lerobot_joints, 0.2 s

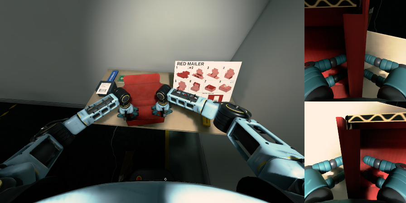R joints 61 17 -82 71 63 -80 -41, 503 -63 -4, 1 -1 -100, -10 100 -1, 29, tips 19 -23 109, 19 22 109, -19 22 109, -19 -23 109. L joints 43 31 -59 87 51 -89 -40, 481 159 -5, 0 -1 -100, -10 100 -1, 29, tips 19 23 109, 19 -22 108, -19 -22 108, -19 23 109. Torso joints 723. Base. Head 0 52. Camera 128 1 616, 61 0 -79, 0 -100 0
{"right_j1.pos": 60.5, "right_j2.pos": 17.0, "right_j3.pos": -82.1, "right_j4.pos": 71.1, "right_j5.pos": 63.1, "right_j6.pos": -80.0, "right_j7.pos": -41.1, "right_grip.pos": 26, "right_thumb_x.pos": 18.6, "right_thumb_y.pos": -22.8, "right_thumb_z.pos": 109.2, "right_index_x.pos": 18.6, "right_index_y.pos": 22.3, "right_index_z.pos": 108.7, "right_middle_x.pos": -18.6, "right_middle_y.pos": 22.4, "right_middle_z.pos": 108.9, "right_ring_x.pos": -18.6, "right_ring_y.pos": -23.4, "right_ring_z.pos": 108.5, "left_j1.pos": 42.6, "left_j2.pos": 31.3, "left_j3.pos": -59.2, "left_j4.pos": 86.7, "left_j5.pos": 51.3, "left_j6.pos": -88.5, "left_j7.pos": -39.8, "left_grip.pos": 26, "left_thumb_x.pos": 18.6, "left_thumb_y.pos": 23.1, "left_thumb_z.pos": 109.0, "left_index_x.pos": 18.6, "left_index_y.pos": -22.2, "left_index_z.pos": 108.3, "left_middle_x.pos": -18.6, "left_middle_y.pos": -21.8, "left_middle_z.pos": 108.3, "left_ring_x.pos": -18.6, "left_ring_y.pos": 23.2, "left_ring_z.pos": 108.6, "t1.pos": 723.3, "forward.pos": 0.0, "left.pos": 0.0, "turn_left.pos": 0.0, "pan.pos": 0.1, "tilt.pos": 52.0}

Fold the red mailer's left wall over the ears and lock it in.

{"right_j1.pos": 63.7, "right_j2.pos": 19.5, "right_j3.pos": -80.1, "right_j4.pos": 78.1, "right_j5.pos": 65.0, "right_j6.pos": -85.9, "right_j7.pos": -38.2, "right_grip.pos": 27, "right_thumb_x.pos": 18.6, "right_thumb_y.pos": -22.7, "right_thumb_z.pos": 109.2, "right_index_x.pos": 18.6, "right_index_y.pos": 23.1, "right_index_z.pos": 109.9, "right_middle_x.pos": -18.6, "right_middle_y.pos": 23.2, "right_middle_z.pos": 110.2, "right_ring_x.pos": -18.6, "right_ring_y.pos": -24.0, "right_ring_z.pos": 108.3, "left_j1.pos": 45.0, "left_j2.pos": 33.7, "left_j3.pos": -57.0, "left_j4.pos": 94.4, "left_j5.pos": 54.1, "left_j6.pos": -95.6, "left_j7.pos": -36.6, "left_grip.pos": 26, "left_thumb_x.pos": 18.6, "left_thumb_y.pos": 23.7, "left_thumb_z.pos": 108.7, "left_index_x.pos": 18.6, "left_index_y.pos": -22.5, "left_index_z.pos": 108.4, "left_middle_x.pos": -18.6, "left_middle_y.pos": -23.2, "left_middle_z.pos": 109.1, "left_ring_x.pos": -18.6, "left_ring_y.pos": 23.1, "left_ring_z.pos": 108.7, "t1.pos": 723.2, "forward.pos": -0.1, "left.pos": 0.0, "turn_left.pos": 0.0, "pan.pos": 0.0, "tilt.pos": 52.0}
